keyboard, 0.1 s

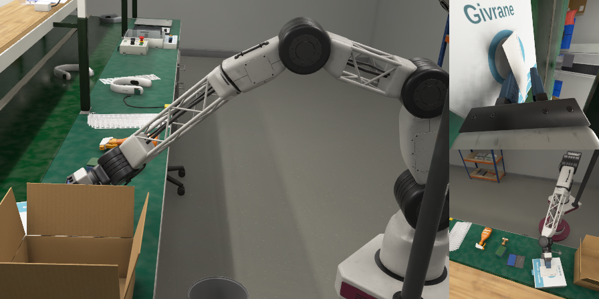R -413 792 1407, -79 50 -35, -46 -86 -20, 24. Camera 890, 2 39 92, 100 -6 0

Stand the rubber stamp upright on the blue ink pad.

> d5 w2
